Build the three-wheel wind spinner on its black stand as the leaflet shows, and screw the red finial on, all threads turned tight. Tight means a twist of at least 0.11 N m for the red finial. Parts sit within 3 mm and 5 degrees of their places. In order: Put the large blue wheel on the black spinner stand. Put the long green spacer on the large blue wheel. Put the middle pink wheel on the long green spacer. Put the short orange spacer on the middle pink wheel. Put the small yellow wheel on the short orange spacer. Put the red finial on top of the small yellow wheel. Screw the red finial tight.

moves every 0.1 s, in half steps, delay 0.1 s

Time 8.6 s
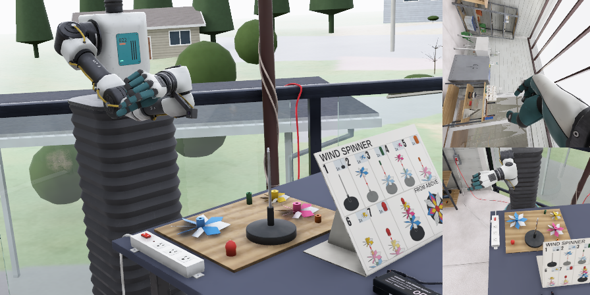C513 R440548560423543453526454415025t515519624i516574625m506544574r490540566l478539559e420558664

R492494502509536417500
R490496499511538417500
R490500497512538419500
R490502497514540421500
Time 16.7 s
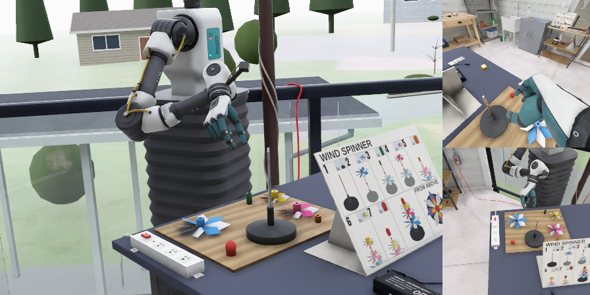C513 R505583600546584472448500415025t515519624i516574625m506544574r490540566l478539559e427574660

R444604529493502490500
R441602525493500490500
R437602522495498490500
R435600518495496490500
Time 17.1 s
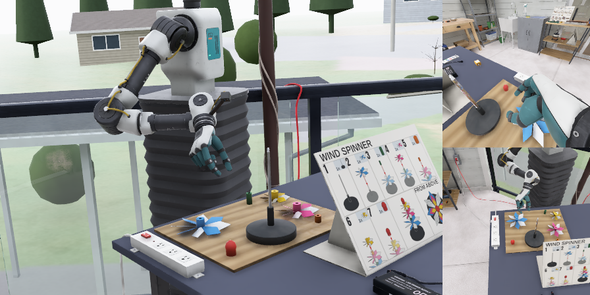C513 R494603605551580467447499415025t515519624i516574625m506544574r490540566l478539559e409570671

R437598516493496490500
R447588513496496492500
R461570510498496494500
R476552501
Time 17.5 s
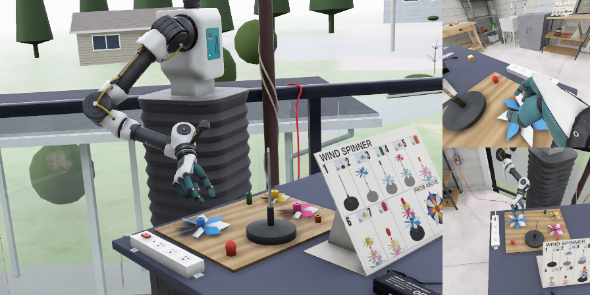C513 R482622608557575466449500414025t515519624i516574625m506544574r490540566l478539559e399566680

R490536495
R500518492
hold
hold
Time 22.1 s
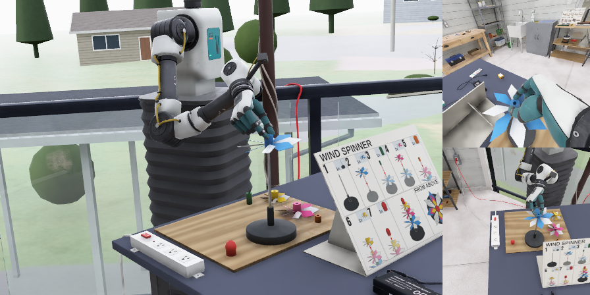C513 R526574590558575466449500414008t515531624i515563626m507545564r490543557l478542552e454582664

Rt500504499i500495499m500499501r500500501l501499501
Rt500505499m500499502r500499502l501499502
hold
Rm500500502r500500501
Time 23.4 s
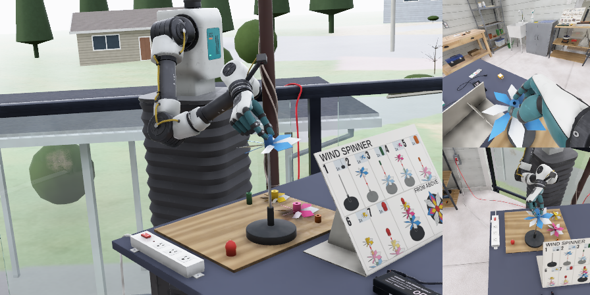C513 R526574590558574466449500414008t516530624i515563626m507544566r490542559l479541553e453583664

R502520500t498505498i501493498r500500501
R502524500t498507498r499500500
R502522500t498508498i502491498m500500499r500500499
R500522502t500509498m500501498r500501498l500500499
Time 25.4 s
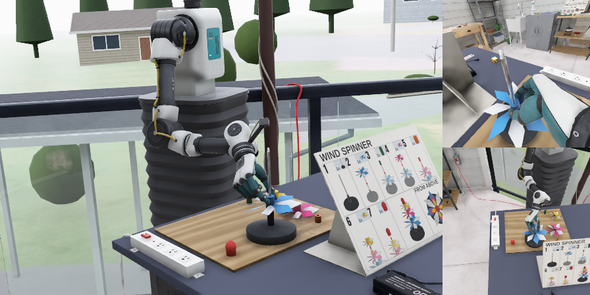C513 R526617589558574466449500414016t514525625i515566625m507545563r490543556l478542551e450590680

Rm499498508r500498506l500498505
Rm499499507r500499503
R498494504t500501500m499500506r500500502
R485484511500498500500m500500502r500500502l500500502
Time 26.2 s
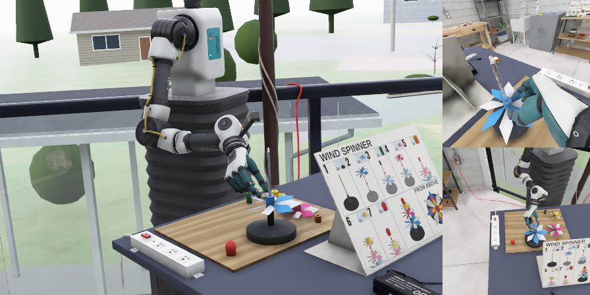C513 R519613596559576472457500410019t515523625i516571625m506543574r490540564l479539558e441588680

R477484595503460510500l500500501
R487494595505458510500
R495502590503460510500t500499500
R501510584503460510500
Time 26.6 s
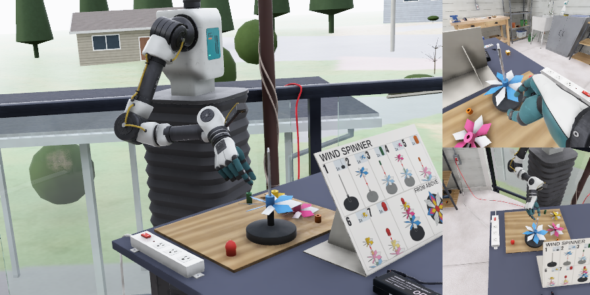C513 R514610614559580489482499402019t515523625i516571625m506544574r490541566l479539559e423584684

R502516580500458508500
R502518576500458508500
R502522574500458508500
R502526572500458506500
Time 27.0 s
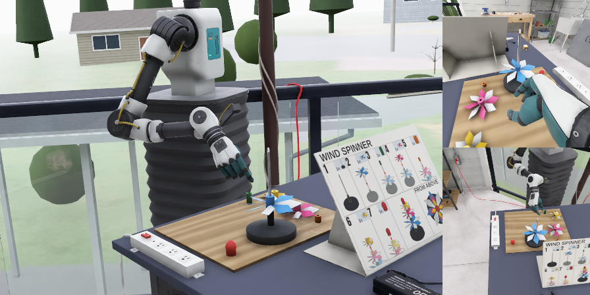C513 R514614630555584505510499400020t515522625i516571625m506544574r490541566l479539559e415582691

R504530572500458506500i499501500
R502536576498458506500
R500540576498460504500
R500540568498468504500
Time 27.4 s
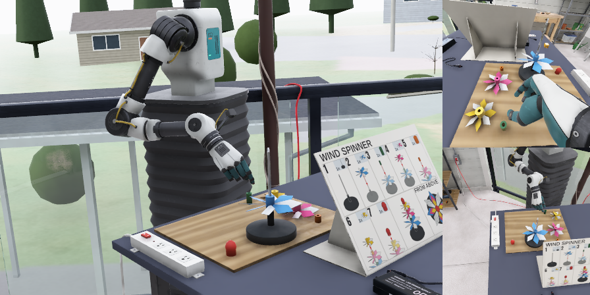C513 R514621645548586519537499407020t515522625i515572625m506544574r490541566l479539559e412582699

R499538554500478502500
R504532532500488502500
R507526510
R508516498
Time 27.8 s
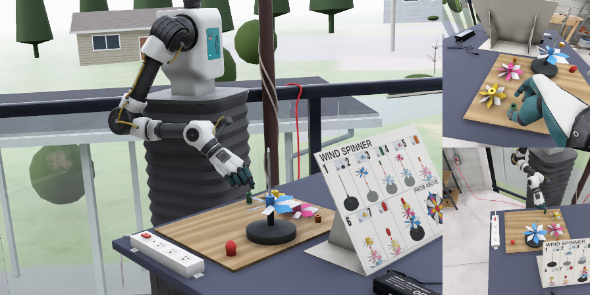C513 R513628655544587524549499413020t515522625i515572625m506544574r490541566l479539559e413582709

hold
hold
hold
hold
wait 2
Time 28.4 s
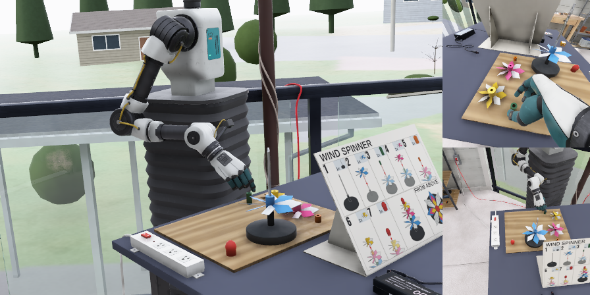C513 R514630654544587524549500413020t515522625i515572625m506544574r490541566l479539559e414583709

hold
hold
R504498500
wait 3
R502514500500498500500t500504500i500498500
R502530500t501508498i501494499m500500498r500500498l500500498
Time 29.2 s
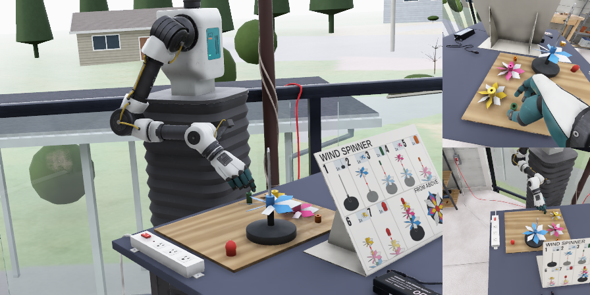C513 R514630654544587524549500413020t515523625i515572625m506544574r490541566l479539559e414583709

R502538498t500502500i500499500m500500501r500499500l501500500
R502534500t501505499i501495499m500500499r500500499l500500499
R502522500t500502501i500498501m500500501r500500501l500500501
R502510502
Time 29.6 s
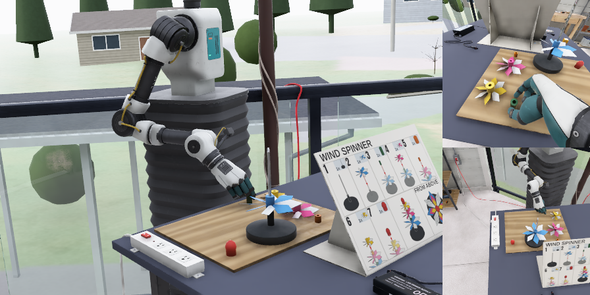C513 R514637654544587525550500413012t515528624i516568625m506543573r490540565l479539559e416584709

R502502500t499502501i499498501m500500501
Rt500504500i500495500
Rt500505500i500494500
Rt500506500i500493500
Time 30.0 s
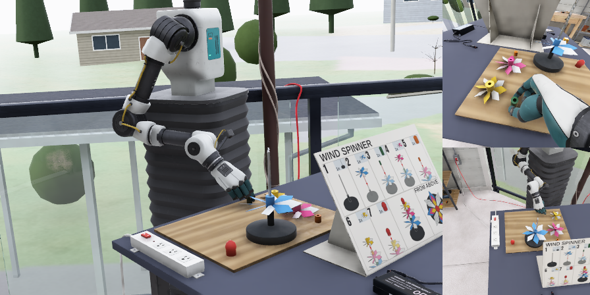C513 R514638653544587525550500413007t515532625i515564626m506543574r490540566l478539559e416584709

Rt500501500i500498500
R502486502500502500500t500505498i501494498
R502466500500504500500t501509496i502490496m500500497r500500497l500500498
R505438490500508500500t501512496i502488496l501500497
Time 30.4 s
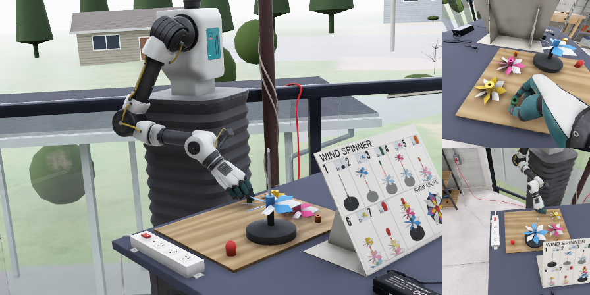C513 R514636653544586524549500413005t515533625i516561626m506544574r490540566l478539559e416584709

R511416473500516502500t501512496m500500497r500500497
R514404457500524502500m500500497r500500497l501501498
R519400443500530500500m500500497r500500497l501500498
R522402431500532500500t502511497m500500497r500500497l500500498
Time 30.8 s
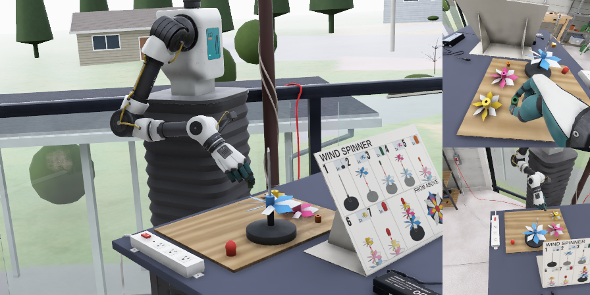C513 R515620647546587519538500408003t514534624i516561625m506544570r490540561l479540556e415584705

R522404427500532500500
R522406425500530502500m500500497r500501497l500500498
R522404425498530502500
R522406427498530500500m500500497l500501498
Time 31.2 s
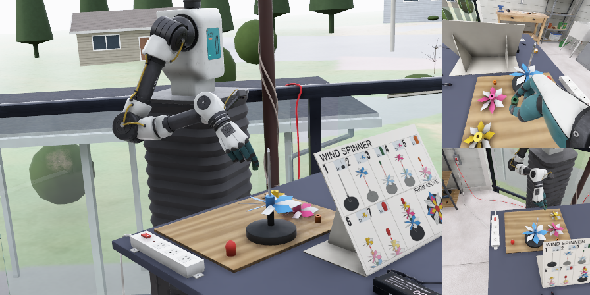C513 R519602632549587509518500402003t515534624i516561625m506544567r491541558l479540553e420584689

R522406425500530500500m500500497r499501498
R520412421500528500500t502509497i501491497m500501498l500501499
R519418413500526500500t502506498i500494498r499501499l500501499
R517430405500524500500t502505499i500495499m500500501r500501501l500501500
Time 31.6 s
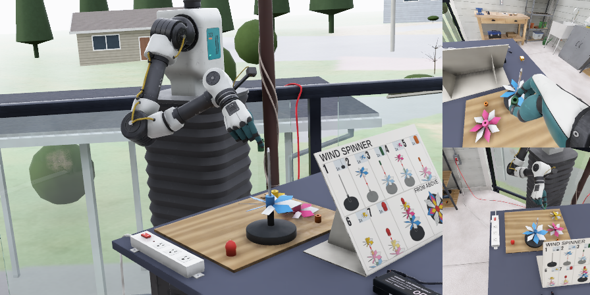C513 R523584616550586499498500400004t515534624i516561625m506545563r490542556l478541552e431582670

R514440397498520502500m500500502l500500501
R513454401498518502500t501505499r500500502l501499502
R511468415500512500500i501494498m500500502
R509484441500508500500t500507498i501492497m500500501
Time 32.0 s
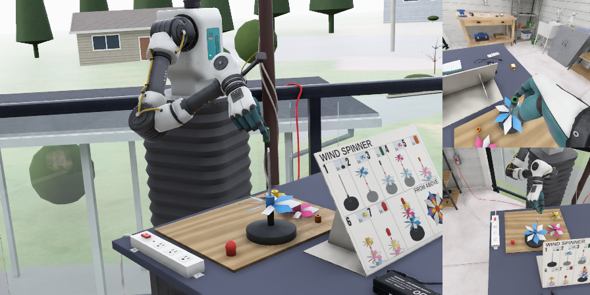C513 R525574596549587493485500401005t516534624i515562626m507545565r490542558l478541553e441574655

R504502468t500505499i501494498
R501510490498502500500t500507498i501493498l500500499
Rt501505499i501495499
Rl501500500
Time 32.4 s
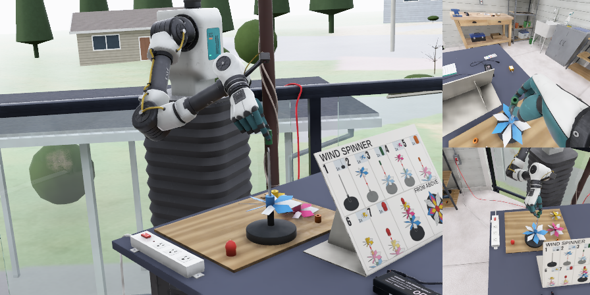C513 R526575590549587492483500401004t515533624i515561625m507544566r490542558l479541553e444573652

Rm500500501r500500501l500500501
R502498502
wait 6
R500496504
hold
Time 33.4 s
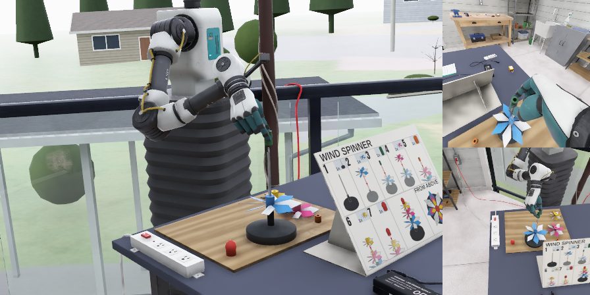C513 R526575590549587491483500402005t516534624i516562626m507544567r490542559l478540554e444573652

R500496504
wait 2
R500504504
R500510506
R500518506
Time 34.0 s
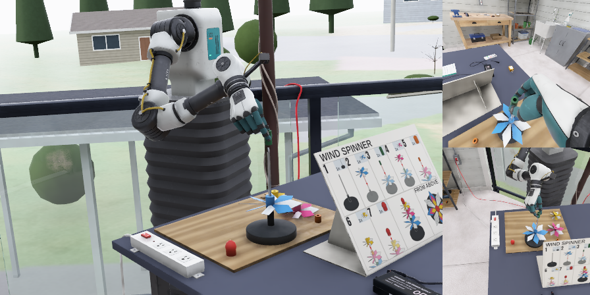C513 R526575590549587491483500402005t516534624i516562626m507544567r490542559l478540554e444573652

R500518504
R500520502
R500524502
R502536502
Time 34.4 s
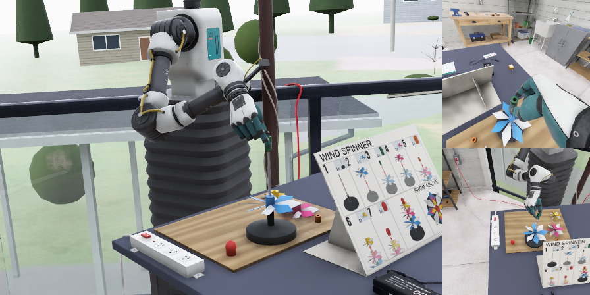C513 R526579590549587491483500402005t516534624i516562626m507544567r490542559l478540554e443574654

R502554502
R502572504
R500584504i501493498
R500588504
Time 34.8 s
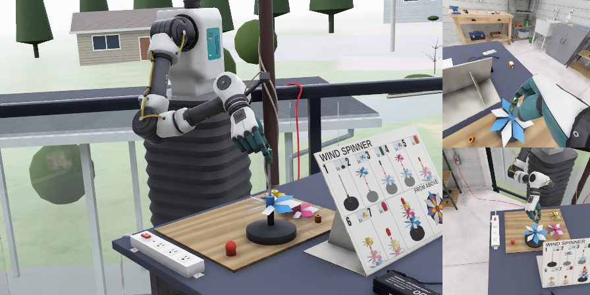C513 R526589590549587491483500402004t516534624i516562626m507544567r490542559l478540554e443578659

R500584502t500505499
R502566502t500506498i501492498m500500499r500500499
R502548502t500505498i501494498l500500499
R500526502t500502499i500498499m500500499l500500499
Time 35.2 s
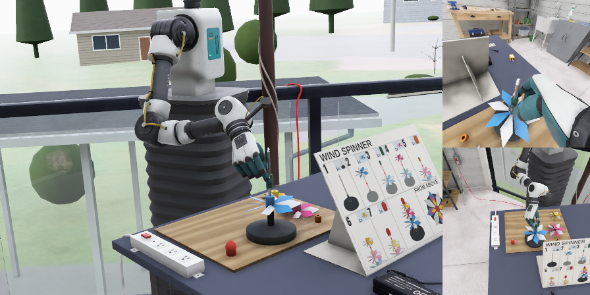C513 R526606590549587491483500401004t516534624i516562626m507544566r490542559l478540554e443583667

R500510502t501499500i500501500m500500501r500500501l500500501
Rt501497500i500503500m500500501r500500501l500500501
Rt501495500i500505500
Rt499493500i499506500m500500502r500500502l501499502
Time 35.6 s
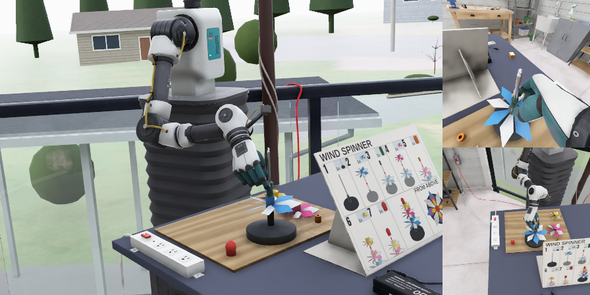C513 R526610590549587491483500402006t516532624i516563626m507544567r490542559l478540554e443584668

Ri499503500l501499504
Rm500500502r500500502
R492492504m500500502r500500502l501499502
R476484507r500500502l500500502
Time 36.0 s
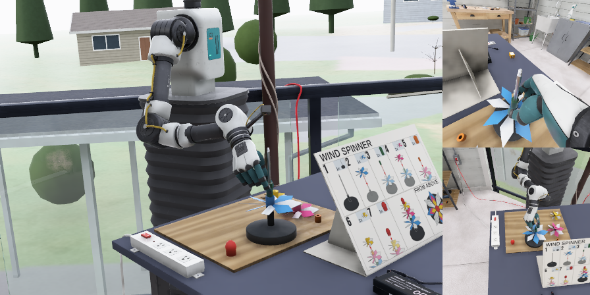C513 R526609590549587491483500402015t515526624i515568626m507544568r490542562l479539557e444584668

R467478522500496500500t500499500i500501500m499500502r500500502
R470478544500492500500m499500502r500500502
R488486569500486500500t500498500i500502500m500500502
R511494588500480500500m500500502r500499501
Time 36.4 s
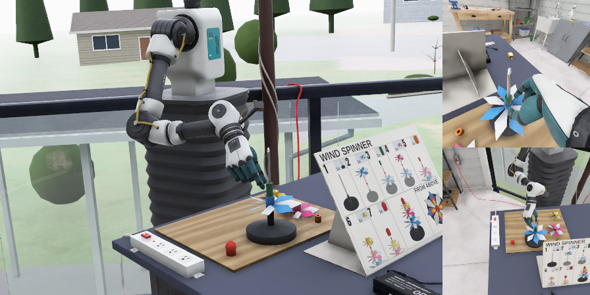C513 R521606594549587492485500401016t515525624i515569626m506544571r490542564l478539559e434581667

R533504596500476500500t500498500i500502500m500500502r500499501
R553510593500472500500i500501500m500500502
R565520585500470500500t500498500i500502499r500499501
R574530574500470500500
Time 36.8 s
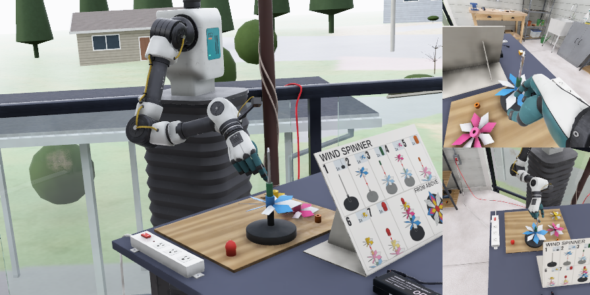C513 R525607612550587499500499400019t515523624i515571626m506544573r490541565l478539559e435587679

R574544564500470500500t500497500i500502500
R573556556500470500500t500498500
R567566544500472500500t500498500
R556572531502474500500
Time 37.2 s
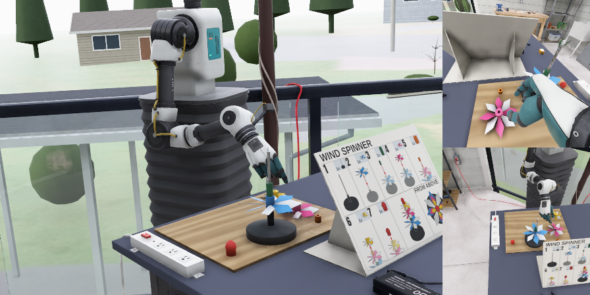C513 R539615625549587509520499402023t515521624i515573625m506544574r490540566l478539559e449593693

R543568516500480498500
R524552501500490498500
R512532493500496500500
R504512494
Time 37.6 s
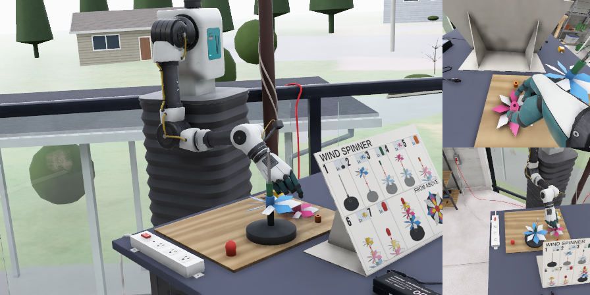C513 R548629629547587516533500406024t515520624i515574625m506544574r490540566l478539559e455594696

hold
hold
hold
hold
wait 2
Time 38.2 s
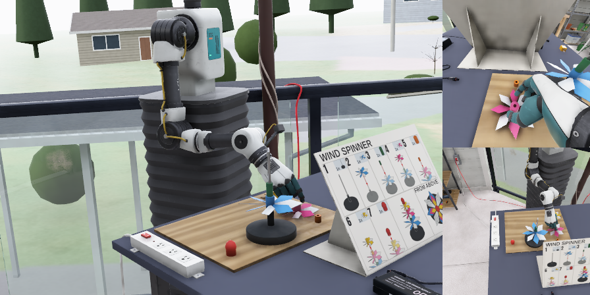C513 R548631628547587517534500406024t515520624i515574625m506544574r490540566l478539559e456594695

hold
R498510502t501501500i500499500
R498520500t500505499i500495499m500500499r500500499
R496526500t500503500i500497500m500500501r500501500
R498522498t500503500i500497500m500499500r500500499
R498516500t500502501i500497501m500500501r500500501
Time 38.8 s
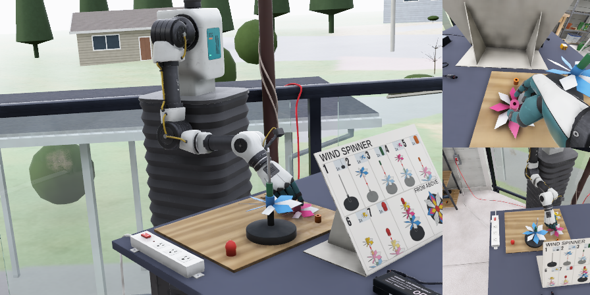C513 R548634628547587517534500406019t515523624i515570625m506544573r490540566l478539559e456594696

R500508500t500503500i500496500
Rt500503500i500495500
Rt500504500i500494500
Ri500495500
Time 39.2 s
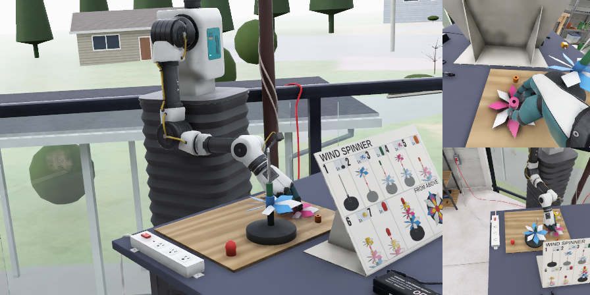C513 R548637628547587517534500406015t515526624i516567626m506544574r490540567l478539559e455594695

Rt500503500i500494500
Rt499500500i500498499
R502486502500502500500t500505499i500494498m500500499r500500499
R500464502500504500500t501510498i501491497m500500497r500500497l501500498
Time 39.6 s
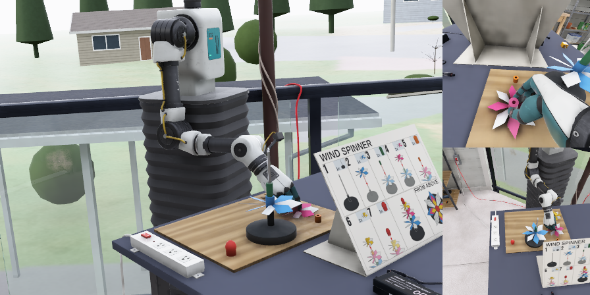C513 R548637628547587517534500406011t515527624i515562626m506544574r490540567l478539559e455594695

R500436502500508500500t502512497i502489497
R500410502500514500500m500500497r500500497l501501497
R502392502500520498500t501512497i502489497m500500497r500500497
R500382498500522498500m500500497r500500497l500500498
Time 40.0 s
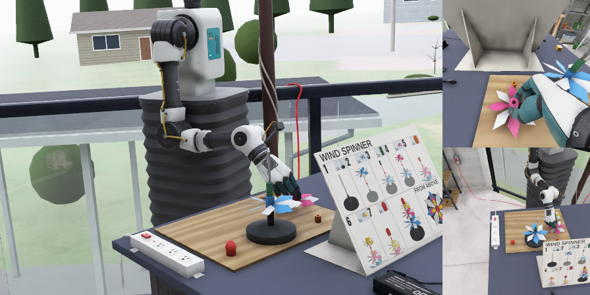C513 R548626628548587514529500404009t515529624i516561625m506544571r490540564l479540557e456594696

R500378494500524500500m500500497r500500497l500500498
R499376488500526500500
R497380478500530500500m500500497r500500497l500501498
R494384464500534500500
